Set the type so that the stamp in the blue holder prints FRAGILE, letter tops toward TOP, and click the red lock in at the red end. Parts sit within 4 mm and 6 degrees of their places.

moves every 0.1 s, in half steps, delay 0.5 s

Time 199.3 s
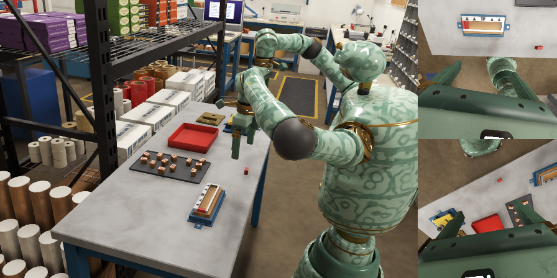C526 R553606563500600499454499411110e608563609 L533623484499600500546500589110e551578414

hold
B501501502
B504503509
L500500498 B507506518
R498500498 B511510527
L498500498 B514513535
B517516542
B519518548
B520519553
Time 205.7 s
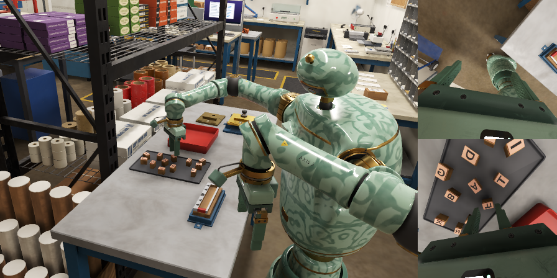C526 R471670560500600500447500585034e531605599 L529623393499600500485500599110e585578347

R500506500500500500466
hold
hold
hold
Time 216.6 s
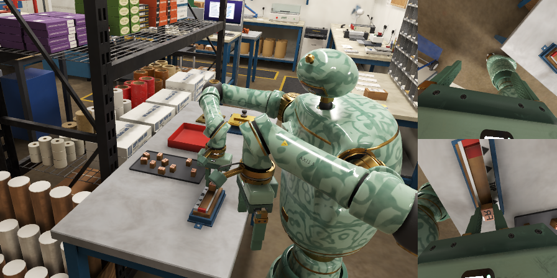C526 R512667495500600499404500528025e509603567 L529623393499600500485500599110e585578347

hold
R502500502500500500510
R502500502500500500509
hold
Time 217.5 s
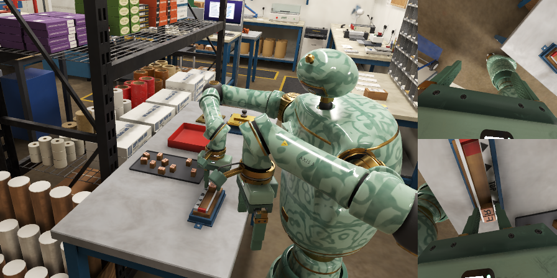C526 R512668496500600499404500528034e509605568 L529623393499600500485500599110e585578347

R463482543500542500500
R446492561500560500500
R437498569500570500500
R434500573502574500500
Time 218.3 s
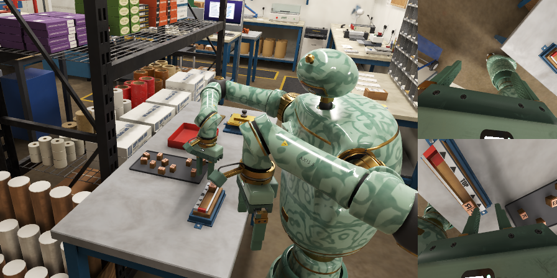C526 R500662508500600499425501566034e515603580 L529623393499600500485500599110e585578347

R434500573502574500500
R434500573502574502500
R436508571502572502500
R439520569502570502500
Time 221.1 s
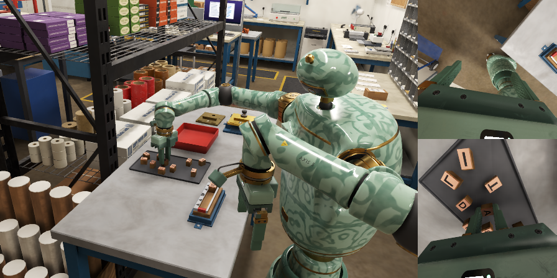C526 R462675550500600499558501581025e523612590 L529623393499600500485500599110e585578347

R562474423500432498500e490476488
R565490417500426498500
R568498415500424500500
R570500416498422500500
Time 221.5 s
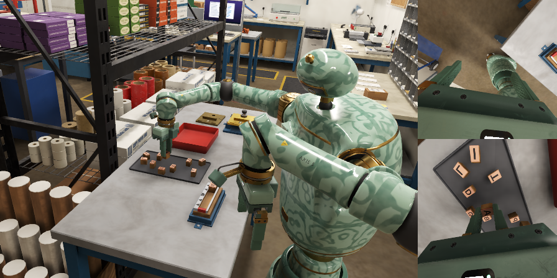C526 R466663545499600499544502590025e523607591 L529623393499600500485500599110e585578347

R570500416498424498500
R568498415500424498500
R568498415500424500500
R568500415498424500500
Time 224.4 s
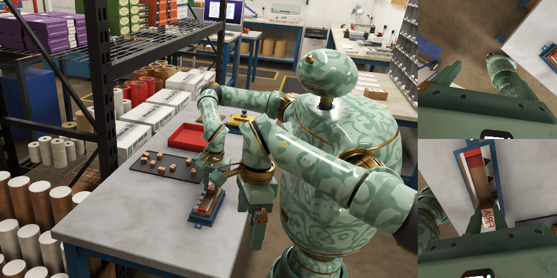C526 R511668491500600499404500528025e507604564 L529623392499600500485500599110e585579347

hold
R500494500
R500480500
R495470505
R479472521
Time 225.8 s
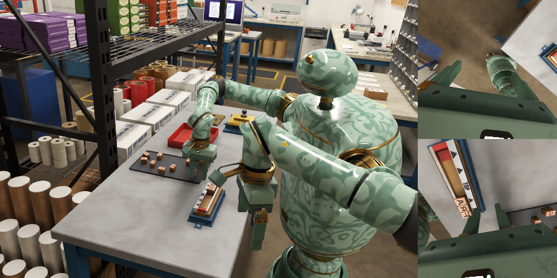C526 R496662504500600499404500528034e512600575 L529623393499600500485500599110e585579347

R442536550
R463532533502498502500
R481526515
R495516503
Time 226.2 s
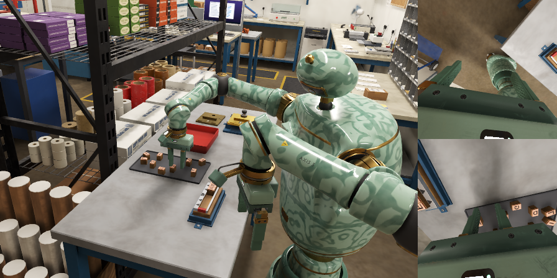C526 R473663524500600498404501528034e516600582 L529623393499600500485500599110e585579347

hold
R502502498
hold
hold
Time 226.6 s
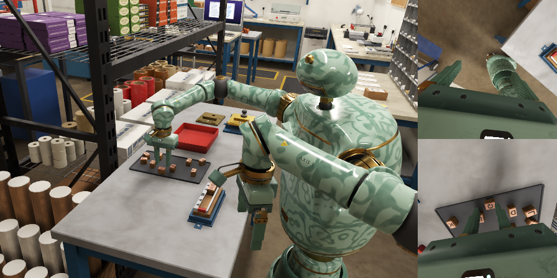C526 R462670533500600499404500528034e516603581 L529623393499600500485500599110e585579347

R500502498
R500506498502498498500
R500514498
R500522498500498500500
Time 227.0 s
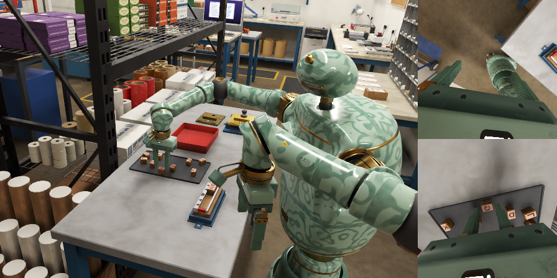C526 R461672534499600499404500527034e515604581 L529623393499600500485500599110e585579347

R502518500
R502508500500500500466
hold
hold
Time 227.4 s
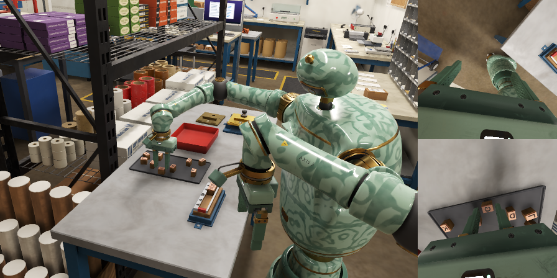C526 R461673533500600500404500526034e515605580 L529623393499600500485500599110e585579347

hold
R500498502
R500486500
R502470498
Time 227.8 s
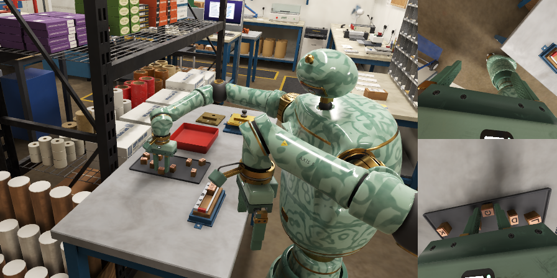C526 R461676533500600500403500526025e515606580 L529623393499600500485500599110e585579347

R509452493
R517438484
R536438465500502500500
R557444444
R571466430
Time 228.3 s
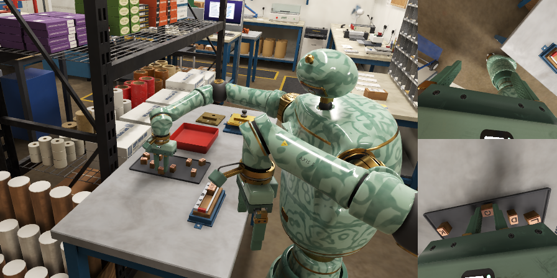C526 R461675533500600500403500526025e515606580 L529623393499600500485500599110e585579347

R579488421
R581500417498500500500
R581500417498502500500
R583500418
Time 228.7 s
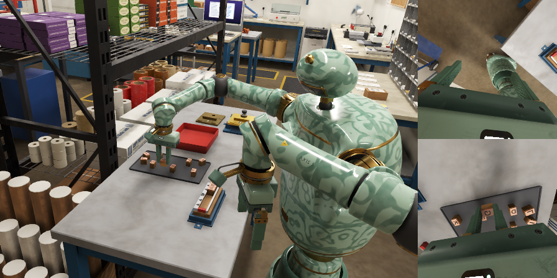C526 R467662527499600500404499527025e516598581 L529623393499600500485500599110e585579347

R586500416
R581500419
R574500426
R560506440
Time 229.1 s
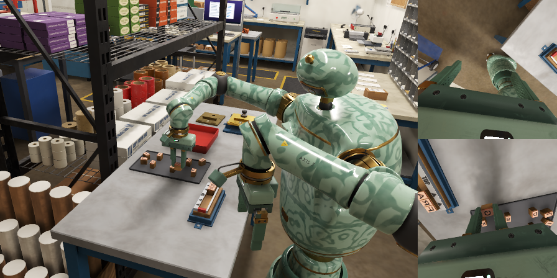C526 R482659513499600500404499527025e514598577 L529623393499600500485500599110e585579347

R543514458498502500500
R521522479
R507526493
R502516500
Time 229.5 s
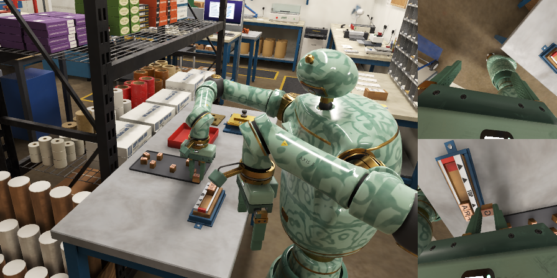C526 R499659495499600500404499528025e509599567 L529623393499600500485500599110e585578347

hold
hold
hold
R501502504
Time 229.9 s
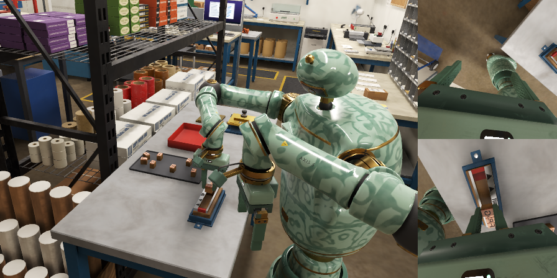C526 R509663485499600499404500528025e505602558 L529623393499600500485500599110e585579347

R503506507500498500500
R503508507
R501508504
R502510502
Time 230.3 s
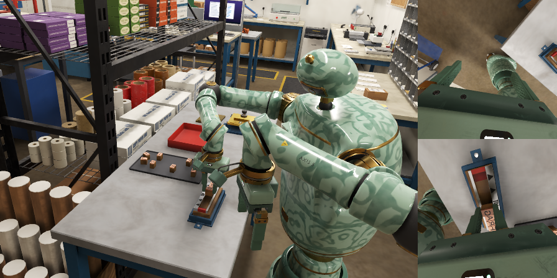C526 R509664485500600499404500528025e505603558 L529623393499600500485500599110e585579347

R502512500
R502508502
R501504504
hold
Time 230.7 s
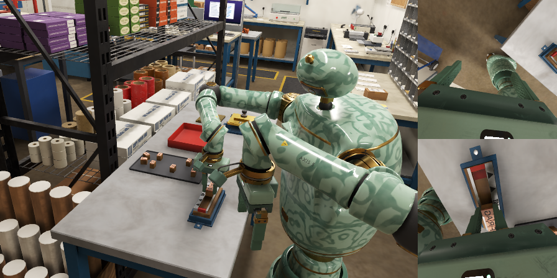C526 R509666486500600499404500528025e506604559 L529623393499600500485500599110e585579347

hold
R502500502500500500510
R502500502500500500509
hold
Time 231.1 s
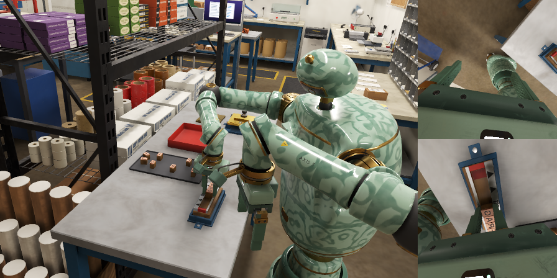C526 R509668487500600499404500528025e506605559 L529623393499600500485500599110e585579347

hold
hold
R500488500
R500474500
R488470514500504500500
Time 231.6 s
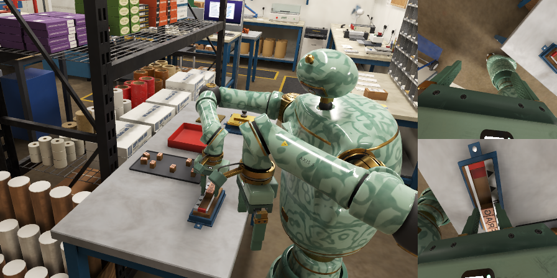C526 R509668487500600499404500528035e506605559 L529623393499600500485500599110e585579347

R471474532500508500500
R449486555500510500500
R432494575500514500500
R422498587500516500500
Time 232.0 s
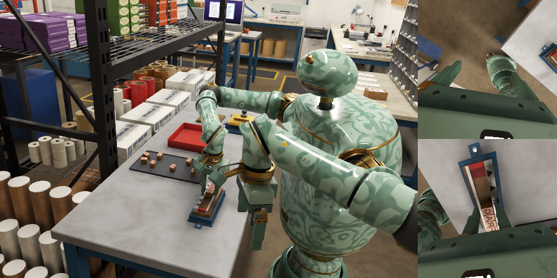C526 R509667487499600499404500528034e506604559 L529623393499600500485500599110e585579347

R419500591500516500500
R420500589502516500500
R417500590502518500500
R420500589502518500500
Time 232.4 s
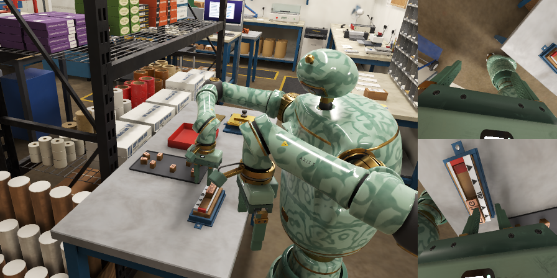C526 R501662496500600499406500533034e508601566 L529623393499600500485500599110e585579347

R420500589500518500500
R420500587500516502500
R418500589502516502500
R418498589502518500500
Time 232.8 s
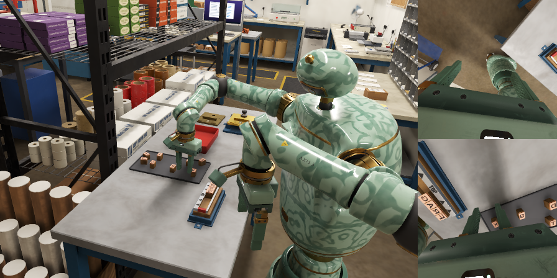C526 R483662515500600499411501545034e515600580 L529623393499600500485500599110e585579347

R418500589502518500500
R425514582502516502500
R432528573502514502500
R446534559502510502500
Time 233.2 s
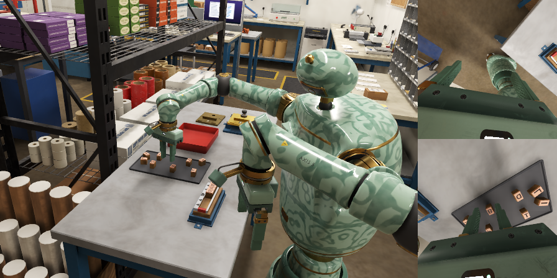C526 R463662537500600498418501558034e518601585 L529623393499600500485500599110e585579347

R459534540502508502500
R477526521
R491518505
R500510500
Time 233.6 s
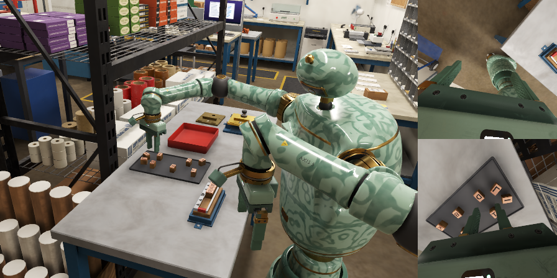C526 R447665556500600498426501567034e515603580 L529623393499600500485500599110e585579347

R500504498
hold
hold
hold
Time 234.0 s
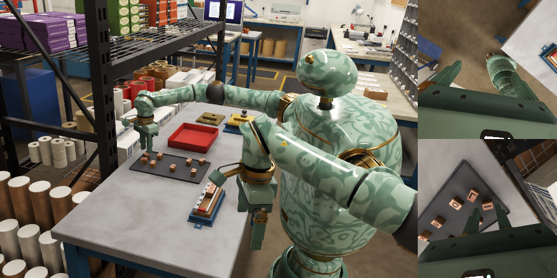C526 R441671562500600498429501570034e512606575 L529623393499600500485500599110e585579347

hold
R500502500500498500500
R500508498500496500500
R500516498
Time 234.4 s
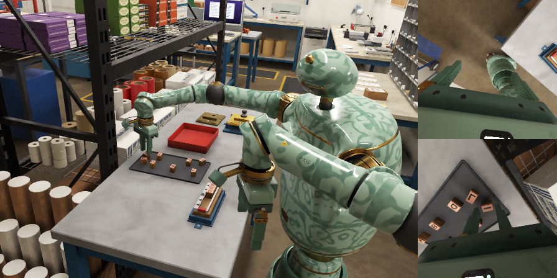C526 R441672561499600499429500570034e512607575 L529623393499600500485500599110e585579347

R500522500500498500500
R500516500
R502508500500500500466
R502502500
hold
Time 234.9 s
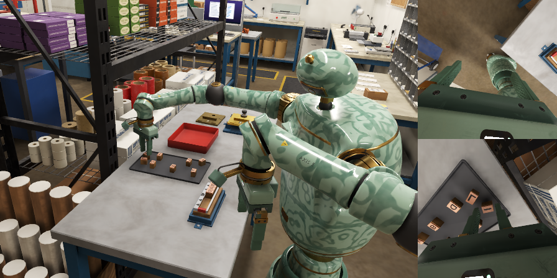C526 R441674561500600499427500569034e512608574 L529623393499600500485500599110e585579347

hold
R500496500
R500486500
R502470498
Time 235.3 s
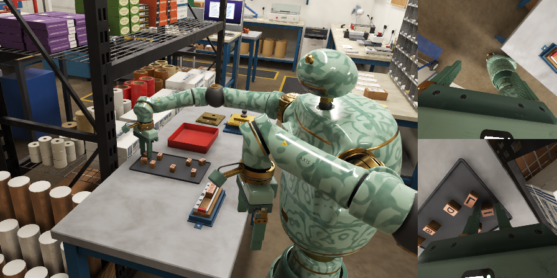C526 R441676561500600499427500569025e511610574 L529623393499600500485500599110e585579347

R509448491500498500500
R520434477500496500500
R542436452500492500500
R562448429498488498500
R574470414498486498500
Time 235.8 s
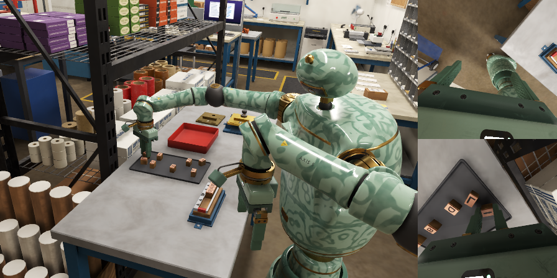C526 R441674561500600499427500569025e512608575 L529623393499600500485500599110e585579347

R581490405498484498500
R584500402500484498500
R584500400498484500500
R582500401498484500500
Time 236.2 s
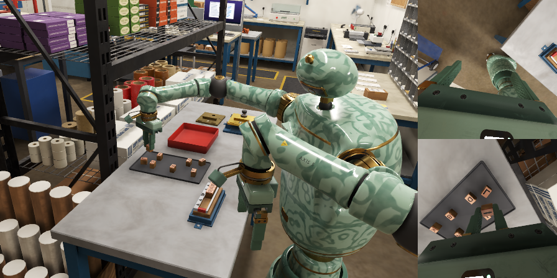C526 R449661551499600499423500564025e516600581 L529623393499600500485500599110e585579347

R582500401498482498500
R584500402498482498500
R584498400498484498500
R585500398500484500500
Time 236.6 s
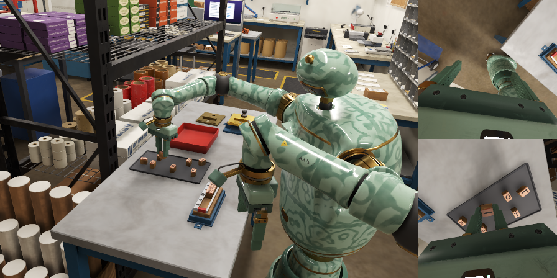C526 R464659533499600500417500556025e517599583 L529623393499600500485500599110e585579347

R584500400500484500500
R582500403498484498500e472496429
R576500411498484498500
R562506427498488500500
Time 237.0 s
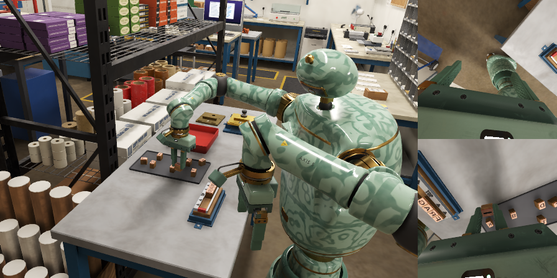C526 R482659512499600499411500545025e514599579 L529623393499600500485500599110e585578347

R545516446498492500500
R524522473498494500500
R509524491
R502516498
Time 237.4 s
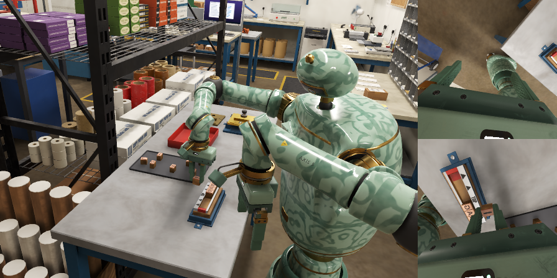C526 R502659488500600500405500532025e507598560 L529623393499600500485500599110e585578347

R500506500
hold
hold
R502500502
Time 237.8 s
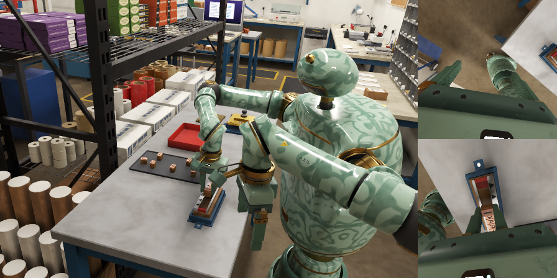C526 R508663481499600499404500528025e505600554 L529623392499600500485500599110e585578347

R501502504
R503504507
R503506507
R501508504502500500500
R502510502
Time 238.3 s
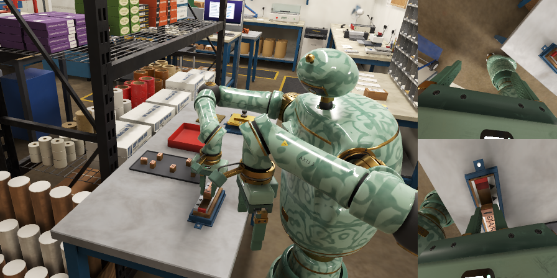C526 R508665481499600499404500528025e505602554 L529623393499600500485500599110e585578347

R502510500
R502508502
R501504504
R501502504
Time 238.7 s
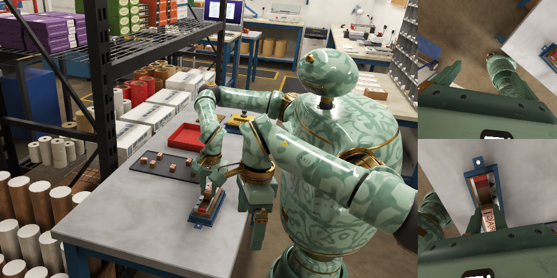C526 R508666482500600499404500528025e505603554 L529623393499600500485500599110e585578347

hold
hold
hold
hold
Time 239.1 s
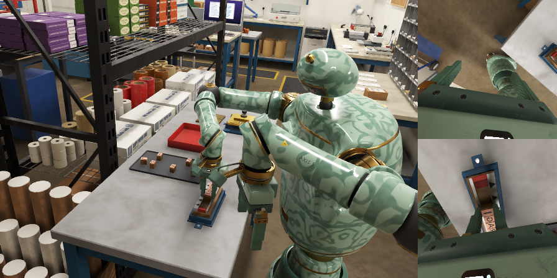C526 R508668483499600500404500528025e505604554 L529623393499600500485500599110e585578347

R502500502500500500510
R502500502500500500509
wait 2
R500492498
R500480500
R495472505
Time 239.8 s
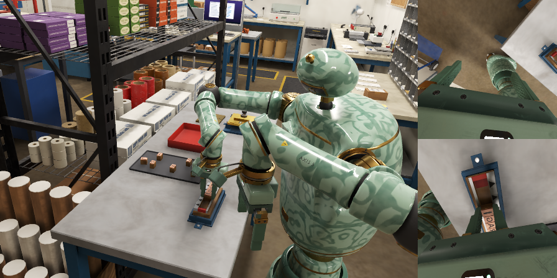C526 R508668483499600499404500528035e505604555 L529623392499600500485500599110e585578347

R481472521500498500500
R461480541500496498500
R440492562500494500500
R426498576500490500500
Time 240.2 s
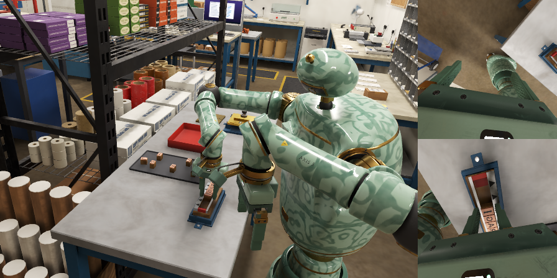C526 R508668483499600499404500528034e505603555 L529623393499600500485500599110e585578347

R421498581500490500500
R420498583500490500500
R420500583500490500500
R419500583502490502500
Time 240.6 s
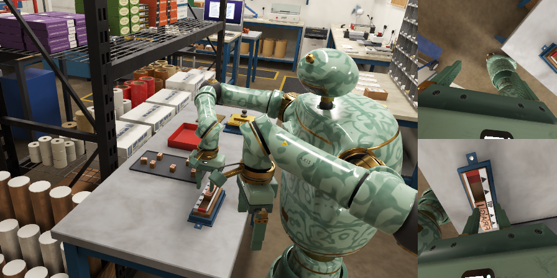C526 R502662489500600499403500526034e507599563 L529623392499600500485500599110e585578347

R420500583502490502500
R420500583500490500500
R419500583500492500500
R418500585502492500500
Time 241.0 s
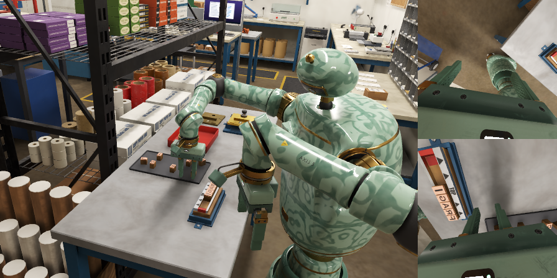C526 R487662505500600499402500519034e511598573 L529623393499600500485500599110e585578347

R419498583502490502500
R421504579502490502500
R428522572502490502500
R440534562500492500500
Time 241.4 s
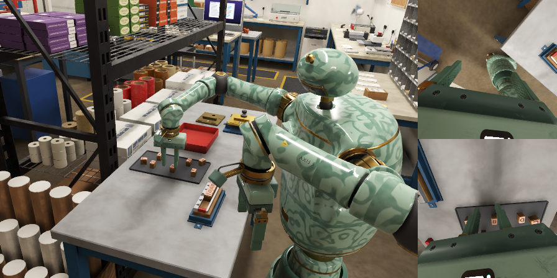C526 R467662525500600498401501511034e515598579 L529623393499600500485500599110e585578347

R455536546502494500500
R471530528502496502500
R488522510
R498514502
